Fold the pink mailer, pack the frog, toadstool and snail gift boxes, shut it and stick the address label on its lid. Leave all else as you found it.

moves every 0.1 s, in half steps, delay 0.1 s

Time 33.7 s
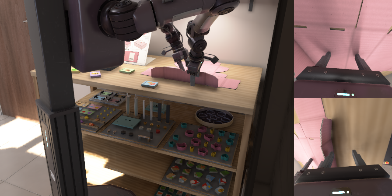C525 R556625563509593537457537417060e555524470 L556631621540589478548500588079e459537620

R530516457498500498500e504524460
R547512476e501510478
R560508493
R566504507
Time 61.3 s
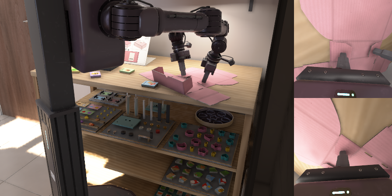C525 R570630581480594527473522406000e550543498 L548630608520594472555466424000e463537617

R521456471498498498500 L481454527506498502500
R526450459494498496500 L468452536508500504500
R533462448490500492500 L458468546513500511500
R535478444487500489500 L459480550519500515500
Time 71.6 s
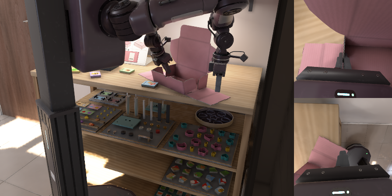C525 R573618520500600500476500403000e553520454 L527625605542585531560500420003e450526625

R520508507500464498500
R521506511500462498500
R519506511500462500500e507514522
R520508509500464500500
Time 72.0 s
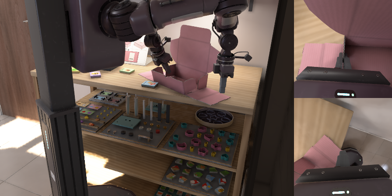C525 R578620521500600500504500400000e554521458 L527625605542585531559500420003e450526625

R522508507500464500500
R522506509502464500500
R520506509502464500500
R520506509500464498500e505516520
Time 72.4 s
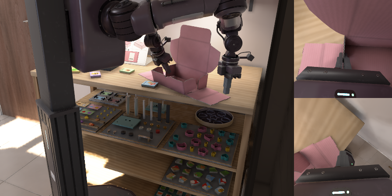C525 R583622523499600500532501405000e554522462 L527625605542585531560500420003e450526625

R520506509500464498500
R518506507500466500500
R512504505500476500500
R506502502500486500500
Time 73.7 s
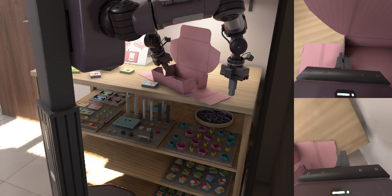C525 R589628525500600500560500420000e556527467 L527625605542585531559500420003e449526625

R498530504
R492514510
R485502513
R481502519
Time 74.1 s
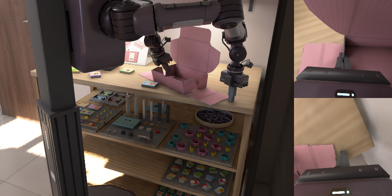C525 R589633527500600500560500420000e556530469 L527625605542585531560500420003e450526625

R485500519
R487500513
hold
R494500506
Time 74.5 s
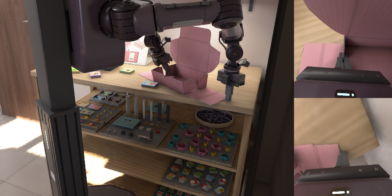C525 R587633529500600500560499420000e556530470 L527625605542585531560500420003e450526625

hold
L498506498498502500490
R492494508504498504500
R492486510510498506500 L498508498
R494482508517500511500
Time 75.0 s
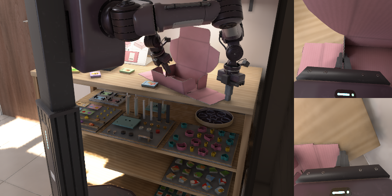C525 R587632530498600502560503420000e556530468 L527625606542585532560500420002e449526625

R494480508525500517500 L498506494498502502500
R492478510529500515500 L498506494
R489476513533502512500
R485472519536504506500
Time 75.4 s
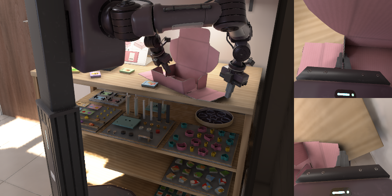C525 R586628530488597522558525422000e555532457 L527625606542585532561501420002e450526625

R481472523536506500500
R476474531536508496500
R472482537534510492500
R470502537530510491500
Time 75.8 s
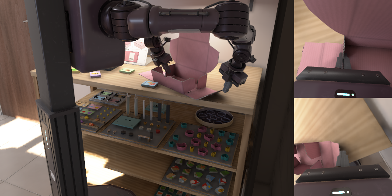C525 R583623536494588547555542427000e551535441 L527625606542585533561501421002e450526625

R474518531526510491500
R479522527522510491500
R477522525519510489540
R473514525512510491540
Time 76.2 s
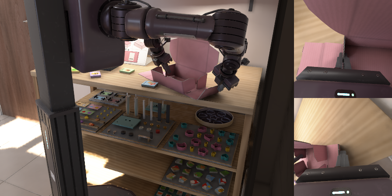C525 R580624541507578562552550431000e548540434 L527625606542585533561501421002e450526625

R465502528510508493540
R462484536512506491540
R460470540512506491540e500496498
R474466535508506494536
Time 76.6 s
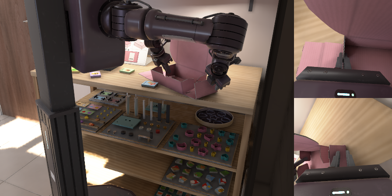C525 R574620547516572567551553432033e547541432 L527625606542585532560500420002e450526625

R474478531
R475486529504500500500
R472486531
R468486536500498502500
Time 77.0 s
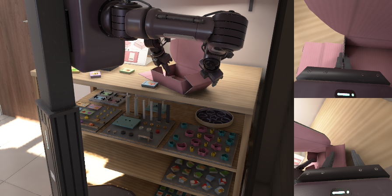C525 R569616554517570569550554433055e549540435 L527625606542585532560500420002e450526625

R466486542
R464486544498500498500
R468488538494500494500
R479494525490500494500
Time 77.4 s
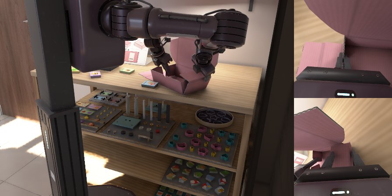C525 R562613563517571568552552432055e552540444 L527625606542585532560500420002e450526625

R489502511488500491500
R496512504483500487500e510488547
R496520502477500483500e515484561
R496524504475500481500e513488569
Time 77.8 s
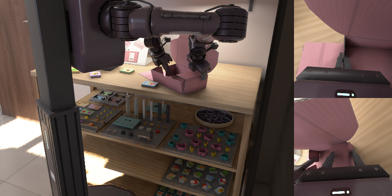C525 R560615565524577558556538426055e555537453 L527625606542585532560500420002e450526625

R498528500475500481500e509490569
R502538494473500481500
R504550490469500482500
R511562485467502482500
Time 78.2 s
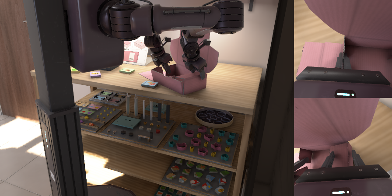C525 R560615566536580548560519422056e556534465 L527625606542585532560500420002e450526625

R515572477465502482500
R504504502500500502500 L504504502500500500500
R504504504504500506500
hold
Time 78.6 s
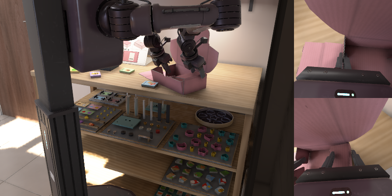C525 R561615567538580547561517422055e556534466 L528626606543585532560500420002e450527625

L496502498
hold
hold
R496506494508502508500
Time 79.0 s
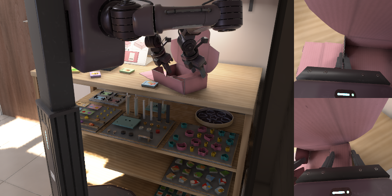C525 R561615567539580546561515422055e556533467 L528626606542585532560500420002e450526625

R496504490519502521500
R499500486523502525500
R501496486525502523500
R498494490525502523500e489512441
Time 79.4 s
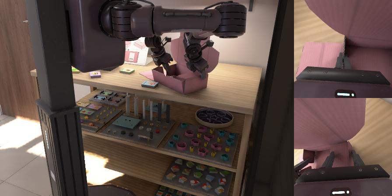C525 R561615565527577558555538425055e555537453 L528625606542585532560500420002e450526625

R498492492523502521500
R498494496515500513500
hold
hold
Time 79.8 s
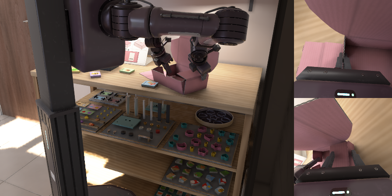C525 R561614564519572567550551430055e553539446 L528625606542585532560500420002e450526625

R496504504492500496500
R494508506485502489500
R492508506483502487500
R492510506485500489500
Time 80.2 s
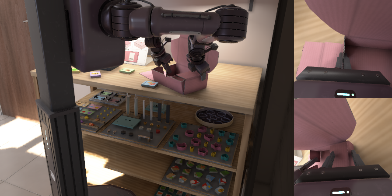C525 R560615565525576560552542426055e555537452 L528625606542585532560500420002e450526625

R494514502486500491500
R496516498490500494500
R502512490
R509510482
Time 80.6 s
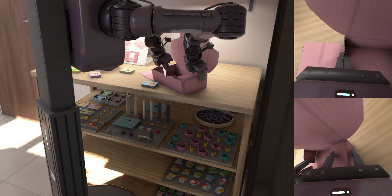C525 R560617565528578556554535423056e555537456 L528625606542585532560500420002e450526625

R513508475
R513508475
R511500479506502506500
R507492486515502515500
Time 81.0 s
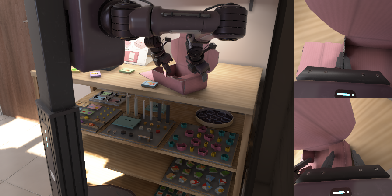C525 R562616561526577558553539424055e554538450 L528625606543585532559500420002e450526625

R502484492521500517500
R498480500521500515500
R491486512512500507500
R483494521
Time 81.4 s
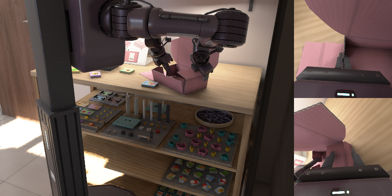C525 R562613561519571568548554430055e552540442 L528625606542585532560500420002e450526625

R487498519
hold
R498498500
hold
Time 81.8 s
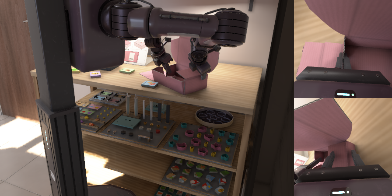C525 R560613564519571568548553430055e553540444 L528625606542585532560500420002e450526625

hold
hold
R498502502492498494500e507486522
R498508502485498489500
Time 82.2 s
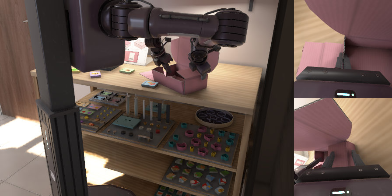C525 R560613564520572566549551430055e553538446 L528625606542585532560500420002e450526625

R498516502479498485500
R496524502475498483500
R496526504475500483500
R496524502473500481500
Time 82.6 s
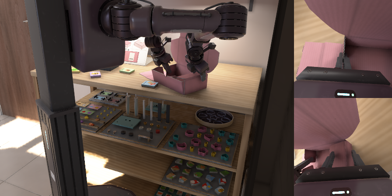C525 R560617565529579554555532423055e556536457 L528625606542585532560500420002e450526625

R496526498473500481500
R498536494471500483500
R505546486469500482500
R511552475469502484500
